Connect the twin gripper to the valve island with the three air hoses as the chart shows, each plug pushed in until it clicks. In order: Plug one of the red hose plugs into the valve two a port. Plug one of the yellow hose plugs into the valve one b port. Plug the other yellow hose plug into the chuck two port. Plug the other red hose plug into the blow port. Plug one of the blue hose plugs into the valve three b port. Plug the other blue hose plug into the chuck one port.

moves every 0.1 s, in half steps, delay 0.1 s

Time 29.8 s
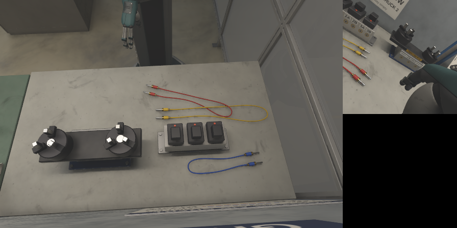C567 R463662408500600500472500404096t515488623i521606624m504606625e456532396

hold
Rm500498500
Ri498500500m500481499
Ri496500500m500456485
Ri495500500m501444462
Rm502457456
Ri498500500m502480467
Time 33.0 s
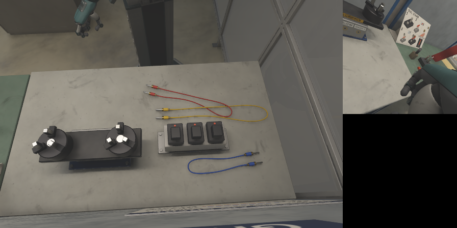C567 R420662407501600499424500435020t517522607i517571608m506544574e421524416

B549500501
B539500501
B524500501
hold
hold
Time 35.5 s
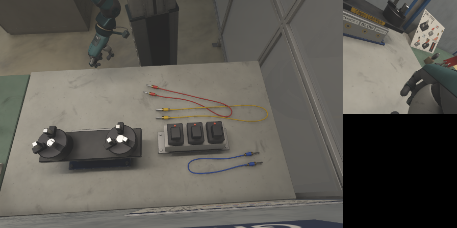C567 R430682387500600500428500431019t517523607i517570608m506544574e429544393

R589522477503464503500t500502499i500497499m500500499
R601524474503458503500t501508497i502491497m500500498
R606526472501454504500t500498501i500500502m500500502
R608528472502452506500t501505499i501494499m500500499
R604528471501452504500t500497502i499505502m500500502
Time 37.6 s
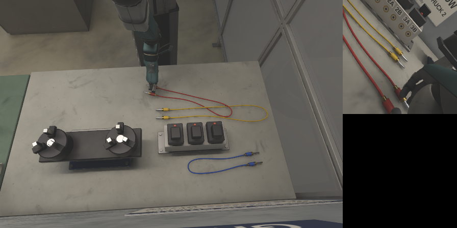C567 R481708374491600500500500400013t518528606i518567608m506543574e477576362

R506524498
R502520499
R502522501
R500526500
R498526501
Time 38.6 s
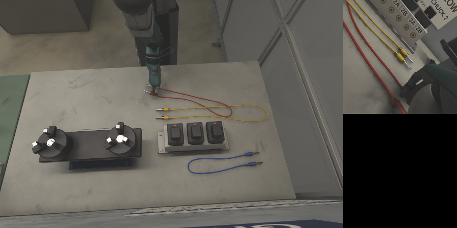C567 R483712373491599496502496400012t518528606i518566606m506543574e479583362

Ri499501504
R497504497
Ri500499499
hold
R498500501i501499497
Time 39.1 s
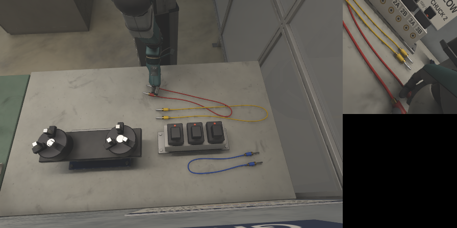C567 R483712372491599495502495400013t518528606i517567610m506543574e479583362

hold
Rt500499500i500501499
R499506502504500499500t499491501i499509500
R497516503508502500500
R497508503t499493500i499508500
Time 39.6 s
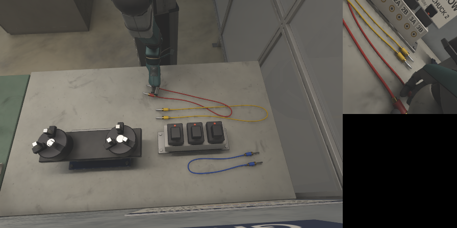C567 R483713373491600497501497400019t517523607i517571607m506543574e479583362

R497490503504500499500t498497500i499504500
R496474501502502499500t499498500i499503500
R494464502i500501500
R486460504500506500500i500499500
R475454507500510500500
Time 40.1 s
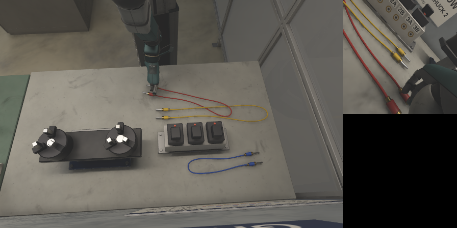C567 R481708374491600500500500400028t516518607i516577607m506543574e478578362

R471454508500512500500
R471456508500512500500
R479470506500508500500
R490488503
hold
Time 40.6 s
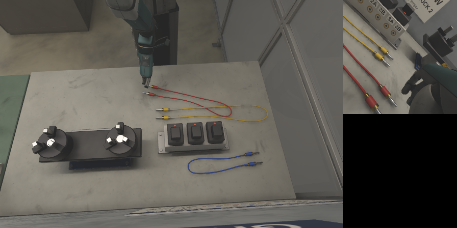C567 R475698375492600500491500400027t516518607i516576607m506543574e470567363

hold
R510518499500496500500t501505500i501495501
R520534497500492500500
R527544493500488500500i501495500
R529546492500488500500i500495500
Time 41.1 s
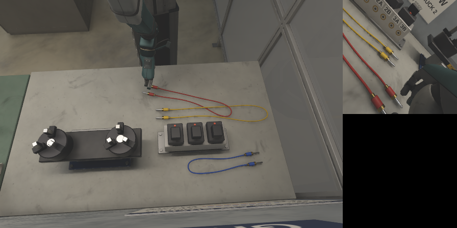C567 R478702375491600500494500400021t517522607i517571608m506543574e472570363

R522540496500492500500t500501500
R514532498500494500500i500497500
R508526498t500503500
R504522499t500500499
R501520502t501503498i501496498m500500499
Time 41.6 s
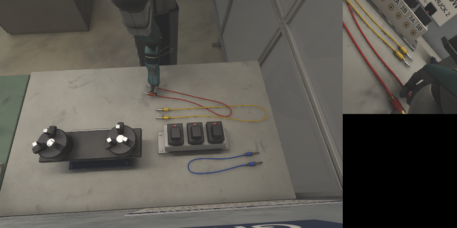C567 R482712374491600500501500400016t517524607i517567608m506543574e478580362

R500518500t501502500i500499500m500500501
R500512500t500503500i500497499m500500499
Rt500505499i500496499m500500497
Rt500505499
Ri500497500m500500497
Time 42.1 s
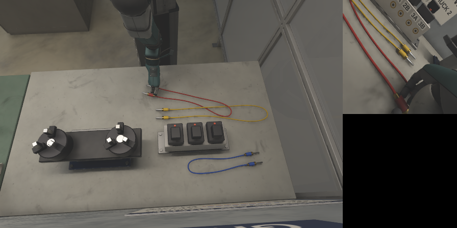C567 R482714374491600499501499400012t517527605i518564606m506543573e478583362

Rt501503500i501496500m500500497
Rt501508498i501491498m500500497
R499504502502498501500t502511496i502488496m500500497
R500504500502490508500t501509497i501492498m500500497
R500502500500480515500t501507498i501493499m500500497
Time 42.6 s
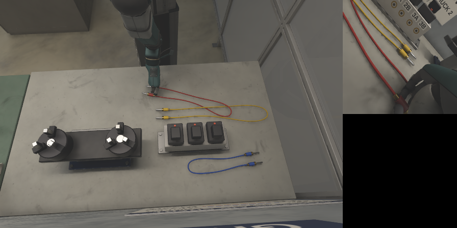C567 R482714374490600500502500400003t518533604i519558604m506543567e478583362

R500502500498476517500t500504499i500496500m500500497
R500504500499474519500t500502500i500498501
R500504500497474519500t500501500i500499501m500501498
R501506502495474520500t500499500i500499501
R500506500495474520500i500499501m500501501
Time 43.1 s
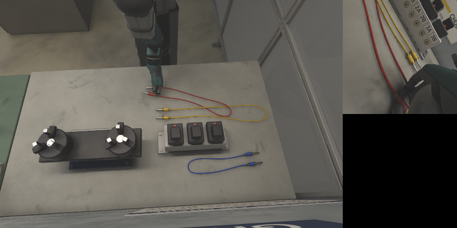C567 R482714373475597493525499403003t518534605i518559606m506544564e481584362

R500506500495474520500t500498501i500499501m500500503
R501508502493474520500i500500501m500500504
R501508502492478518500t500501500i500499500m500499504
R499508502497486511500t501507497i501493497
R498508501t502514494i503486494m500500501
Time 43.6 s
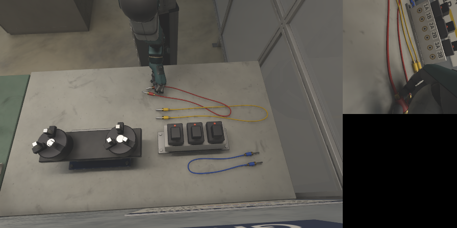C567 R482714373462590480545499410004t518533605i518560606m506544568e483588362

Rt502518491i503482491m500501498
Rm500500497
Rt502518491i503483491m500500497
Rm500500497
hold
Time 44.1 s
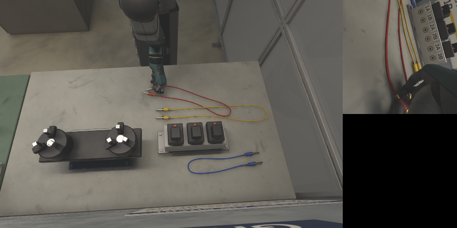C567 R482713372462590480545499411001t517535605i519558606m506544566e484588362

Ri503482490m500501498
R497506503
R497494503
R497480503
R496460501
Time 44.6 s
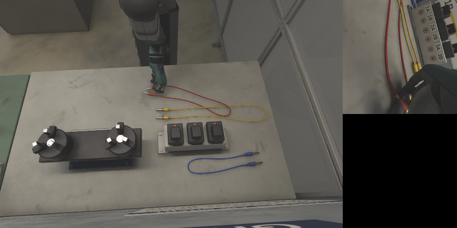C567 R482712373461590480546500411002t517535605i519558607m506545563e483588362

R500444500501498502500
R505440497502494501500
R514444492503490503500
R531454486508478506500
R551466481513466511500
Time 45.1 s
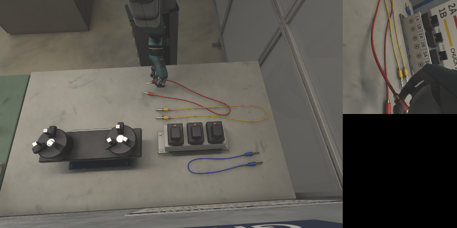C567 R484698372461590480551503414002t517535605i518558607m506545563e485573361

R570480474519456516500
R583490468521450517500
R590492464522446519500
R598492462522444521500
R602492461522442521500
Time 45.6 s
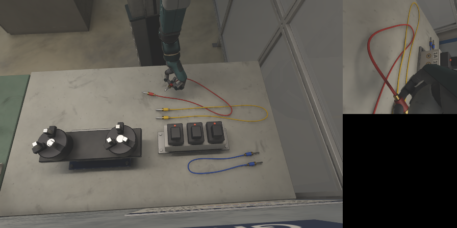C567 R503694363455586476580527447002t517535605i518558607m506545563e505555365

R606492462520444522500
R604490465520446522500
R598492464520450520500
R586498463517458516500
R567506462514468513500
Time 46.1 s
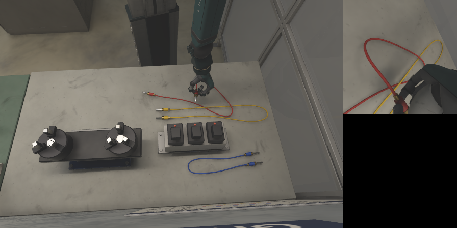C567 R529691352452582468587550497002t517535605i518558607m506545563e524545375

R543516458511480510500
R522526457508490506500
R509526463505496505500
R505518470
R502508485
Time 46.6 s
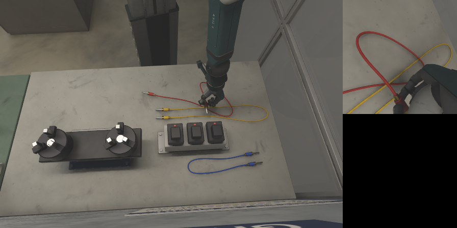C567 R537697341450581468582556514002t517535605i518558607m506545563e528553375

R499504496500500500500
hold
R500500500
R498500499
R487506491
R473514482501502502500
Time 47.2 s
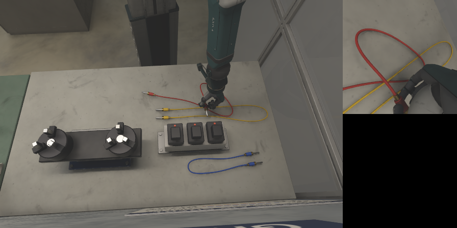C567 R537697340450581468582556514002t517535605i518558607m506545563e527554374

R465520476502504501500
R462520475503502503500
R465518478
R473514484501502502500
R485506491t504518490i504482487
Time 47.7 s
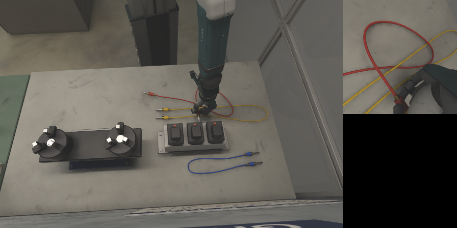C567 R529702334448580470581557513002t517535605i518558607m506545563e522560370

hold
hold
R500500500
R499500498
R500500492
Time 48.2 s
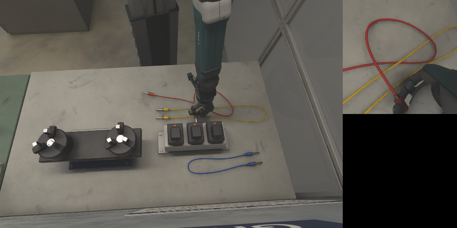C567 R527703333447580471581558513002t518535605i519558607m506545563e520561369

R500500485502498501500
R499500482
R499500482
R500500484498500499500
R501500487496498499500
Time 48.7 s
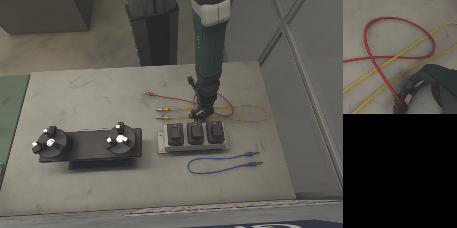C567 R527703330447580471580558514002t517535605i519558607m506545563e520562368

R502498491489492497500
R500498494483486496500
R500498494480486495500
R502498491481488497500
R502498485
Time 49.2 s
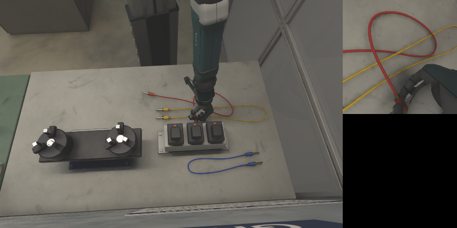C567 R527703328453577457581558514002t518535605i519558607m506545563e519562368

R503496479
R500498477
R502496477
R503496472t502517491
R502498468
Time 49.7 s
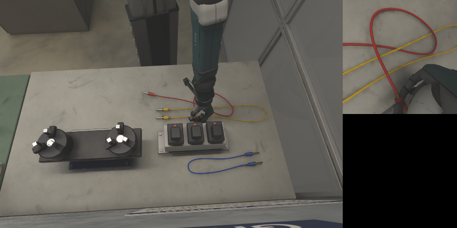C567 R527703325454576454580558514002t519535605i519558606m506545563e519562368

R503496464t502518490i503483490
R503496464
hold
R502496483
hold
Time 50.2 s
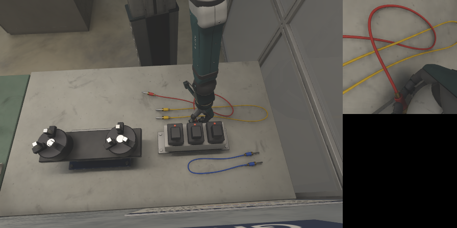C567 R527703322453576454580558514001t520536604i519558606m506545563e518563368

hold
R503498487
R502498491
R501498496
R502498499
R502498499500498500500
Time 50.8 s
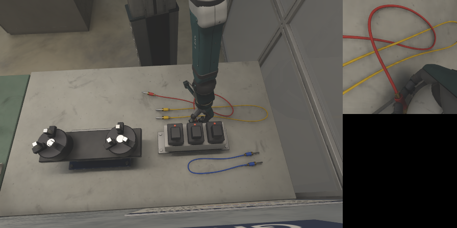C567 R527703322454575453580558514001t519536604i518558607m506545563e518563368

hold
hold
R502498499t501513494i503486492
R502498501t500505498i501495498
Rt500499500i500501500
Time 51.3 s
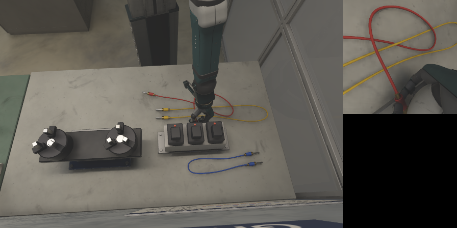C567 R527703323454575453580558515002t519535605i518558607m506545563e519563368

R501500502t500497500i499503500
Rt500496499i499504499
R498500501
hold
Rt500499501i500501501m500499504
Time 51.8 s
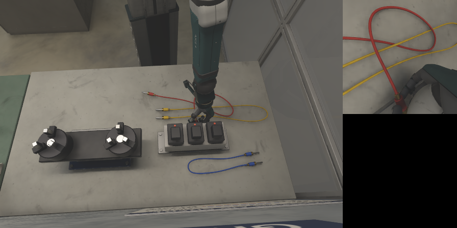C567 R528703323454575453580558515008t519531604i518563607m506545563e519562368

R501498502i500501501m500498507
R504492507t499499502m500499509
R510484514500498500500
R512470524500496500500m500501504
R510456530500496500500t499496500i499504500m500500502
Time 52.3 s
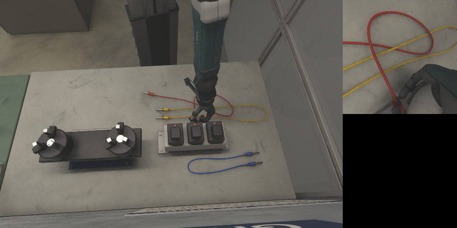C567 R529700325455575453580558516009t518530606i518564608m506543572e520560369

R498444540498502499500m500500502
R482442544496512493500
R463462534492530486500
R448488522489548480500
R438502516487556474500
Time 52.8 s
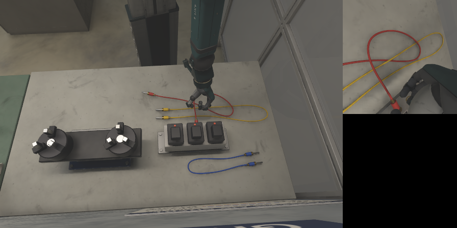C567 R525688335454577455585552500015t517526606i517568608m506543574e519546373

R438502514487558472500
R436502515486558471500
R436502515484558471500
R436504515484556471500
R438506514484552471500
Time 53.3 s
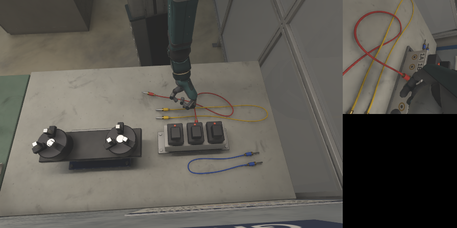C567 R508689340455584471581525448015t517526606i517568608m506543574e508547369

R443512513487546472500
R450520513488540476500
R459532511489530482500
R470538506493520489500
R482526503497510495500
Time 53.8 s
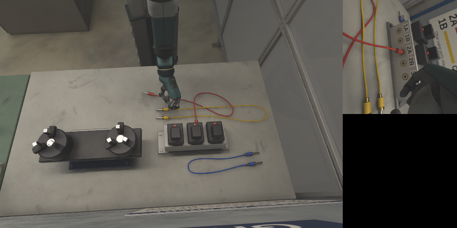C567 R496695343465590476559502419015t517526606i517568608m506543574e497556364

R494510502
hold
hold
R498516501500500500500
R498536499
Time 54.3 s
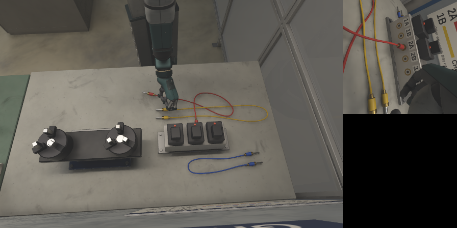C567 R495697343465591476557500418015t517526606i517568608m506543574e495561363

R498546499
R498548499
R500540500
R500530500
R500524500
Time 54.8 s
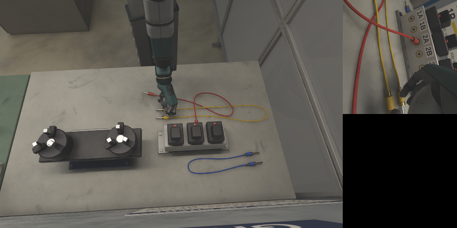C567 R494708343465591476556500417015t517526606i517568608m506543574e495572361

R500522500
R500518500
R501516502
R500510500
hold
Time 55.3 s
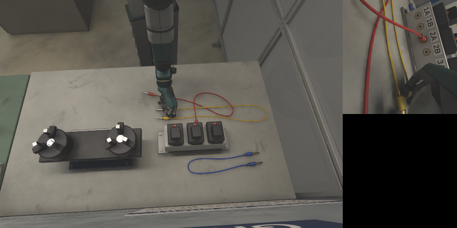C567 R494713343465590476556500417015t517526606i517567607m506543574e495577361

Rt501505500i500496501
hold
hold
Ri500496501
Ri500496501
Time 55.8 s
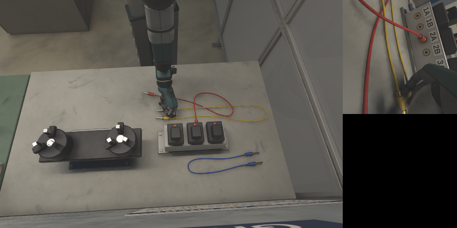C567 R494713343465591476556500417009t517530606i518564607m506543574e495577361

Rt500498501
Rt500497501i500496501
Rt500502499i500498499
Rt502511496i502491496m500500497
Rt502519492i503485492
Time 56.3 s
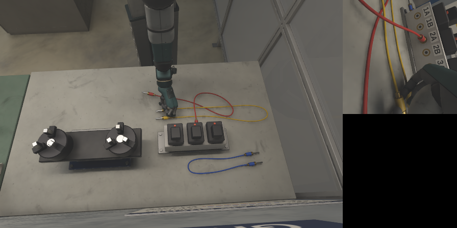C567 R494714343465591476556500417007t517530605i518561606m506543574e495577361

Rt503518491i503485492m500500497
Rt503518491i503485493m500500497
Rm500500497
Ri503484492m500500497
Rt503517490m500500497
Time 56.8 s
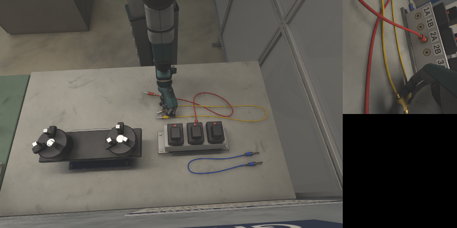C567 R494714343465591476556500417001t517535605i518559606m507544569e495577361

hold
R498504501m500500497
R498492501
R498476501m500500497
R498456501500500500500t503516491i503485492m500501498
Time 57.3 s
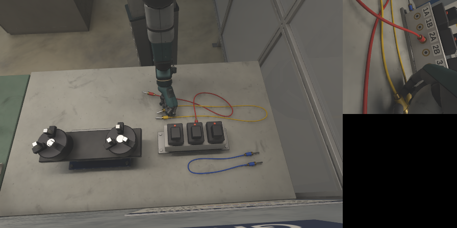C567 R494712343465591476556500417001t517535605i519559606m507544565e495577361

R501444502t502512493i502488494m500501498
R504440501502496501500t502507496i502492497m500501498
R512440499505490505500t501506497i501493497m500501498
R531452500509478512500m500501499
R548468502515468517500
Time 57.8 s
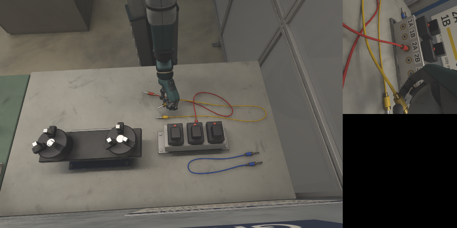C567 R496697343464590477561504421003t517534606i519559607m507545562e496561363

R561482503518458522500t502507496m500500501
R571488502521450526500t502508495
R577492503522446527500t502510494i502491495
R582492504521444526500t502512493i502489494
R582492504521444526500t502514492i503487492
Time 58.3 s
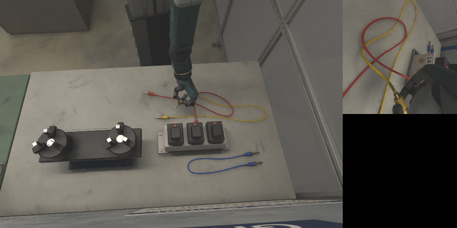C567 R513693344454585474584532457003t518534605i519559606m507545563e510550368

R580492504521444524500t502516491i503485492
R576492505518448522500t502518490i503484491
R567496503517454518500
R551512491514464515500t503520489i504482490
R538530478511474512500i503482489
